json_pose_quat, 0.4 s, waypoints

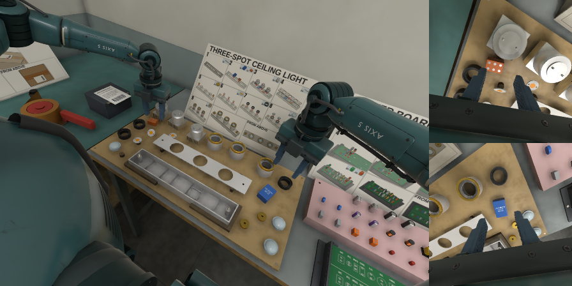R 492 -242 131, 0 0 -100, -29 -96 0, 48. L 520 242 55, 0 0 -100, 25 -97 0, 48. Base. Camera 87 -194 512, 66 28 -70, 49 -86 13
{"right": {"position": [0.492, -0.242, 0.131], "rotation": [0.000, 0.989, -0.146, -0.001], "gripper": 0.048}, "left": {"position": [0.520, 0.242, 0.055], "rotation": [0.002, -0.992, -0.125, 0.000], "gripper": 0.048}, "base": [0.000, 0.000, 0.000]}

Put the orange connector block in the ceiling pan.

{"left": {"position": [0.520, 0.256, 0.054], "rotation": [0.001, -0.994, -0.113, -0.001]}}
